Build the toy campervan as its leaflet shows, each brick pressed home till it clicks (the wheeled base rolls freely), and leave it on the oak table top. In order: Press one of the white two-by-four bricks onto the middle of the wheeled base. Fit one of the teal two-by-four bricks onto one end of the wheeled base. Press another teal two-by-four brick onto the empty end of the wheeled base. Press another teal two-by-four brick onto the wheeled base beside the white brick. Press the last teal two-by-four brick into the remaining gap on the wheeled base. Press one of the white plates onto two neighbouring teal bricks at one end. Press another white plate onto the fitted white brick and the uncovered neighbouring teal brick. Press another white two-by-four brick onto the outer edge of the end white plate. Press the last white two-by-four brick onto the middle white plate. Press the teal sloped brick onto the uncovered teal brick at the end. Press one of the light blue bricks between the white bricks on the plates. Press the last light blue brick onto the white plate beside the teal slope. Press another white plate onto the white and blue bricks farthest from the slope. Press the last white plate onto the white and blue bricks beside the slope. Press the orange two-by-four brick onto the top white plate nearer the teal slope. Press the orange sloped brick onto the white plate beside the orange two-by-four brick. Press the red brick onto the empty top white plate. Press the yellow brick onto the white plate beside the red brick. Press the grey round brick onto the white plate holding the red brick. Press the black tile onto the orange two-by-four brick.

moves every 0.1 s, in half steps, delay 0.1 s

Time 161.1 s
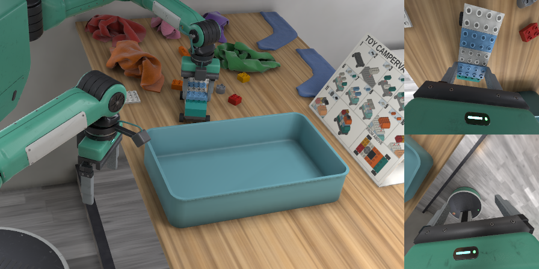C535 R469701487500600500473500404110e407659419 L520738642499600500600501504063e455677707

L492500500
L494502499
L496510499
L498518500500500500500
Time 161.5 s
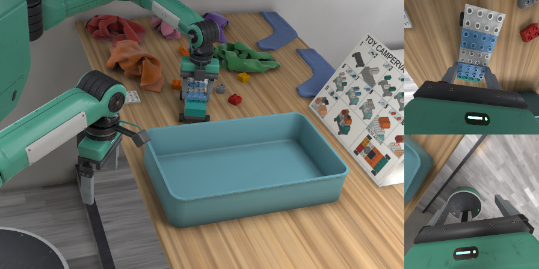C535 R469701487500600500473500404110e407659419 L519739642500600500600500504063e454677707

L498524500
L499530502
hold
L499526502
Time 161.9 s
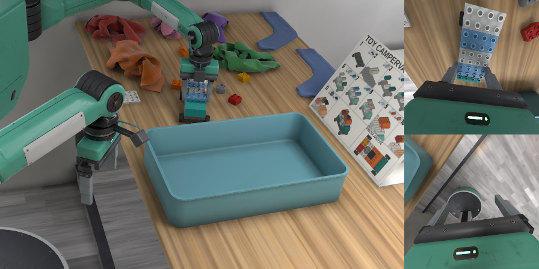C535 R468701487501600500473500404110e407659419 L519739641500600500600500504063e455677707

hold
hold
hold
L499512504
